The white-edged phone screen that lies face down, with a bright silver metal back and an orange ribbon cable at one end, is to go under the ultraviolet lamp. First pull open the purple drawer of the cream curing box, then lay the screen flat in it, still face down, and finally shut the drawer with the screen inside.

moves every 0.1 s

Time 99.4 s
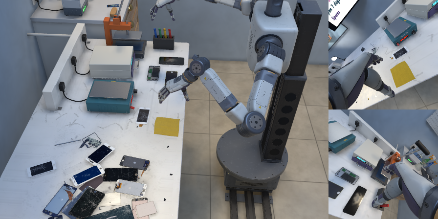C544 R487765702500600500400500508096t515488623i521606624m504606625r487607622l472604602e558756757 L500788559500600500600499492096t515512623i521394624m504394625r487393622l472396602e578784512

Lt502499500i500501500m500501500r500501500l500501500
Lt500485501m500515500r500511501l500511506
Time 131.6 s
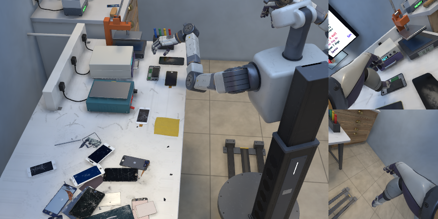C544 R630765694500600500472500596096t515488623i521606624m504606625r487607622l472604602e707756647 L483805681462593501593538498046t515484624i521423626m504423625r488423622l472420609e530797600

L502497500
hold
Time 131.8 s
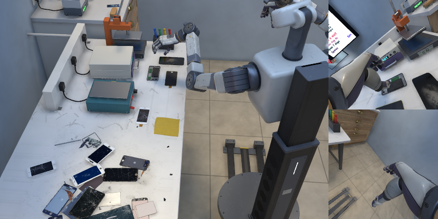C544 R630765694500600500472500596096t515488623i521606624m504606625r487607622l472604602e707756647 L483805681462593501593538498046t515484624i521423626m504423625r488423622l472420609e530797601

hold
hold
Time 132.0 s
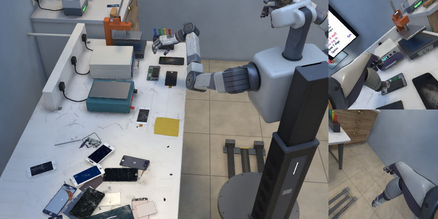C544 R630765694500600500472500596096t515488623i521606624m504606625r487607622l472604602e707756647 L483805681462593501593538498046t515484624i521423626m504423625r488423622l472420609e530797601

hold
hold
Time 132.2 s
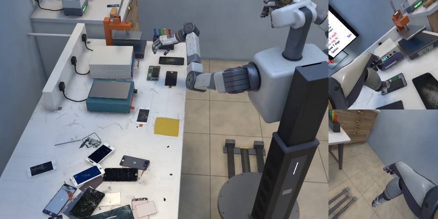C544 R630765694500600500472500596096t515488623i521606624m504606625r487607622l472604602e707756647 L483805681462593501593538498046t515484624i521423626m504423625r488423622l472420609e530797601

hold
hold
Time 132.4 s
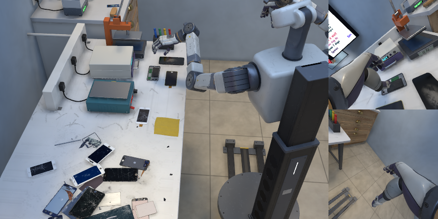C544 R630765694500600500472500596096t515488623i521606624m504606625r487607622l472604602e707756647 L483805681462593501593538498046t515484624i521423626m504423625r488423622l472420609e530797601

hold
hold
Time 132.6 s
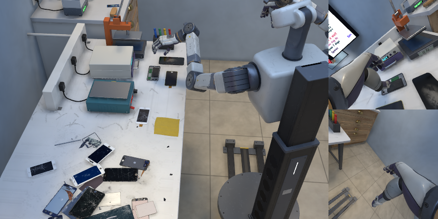C544 R630765694500600500472500596096t515488623i521606624m504606625r487607622l472604602e707756647 L483805681462593501593538498046t515484624i521423626m504423625r488423622l472420609e530797601

done
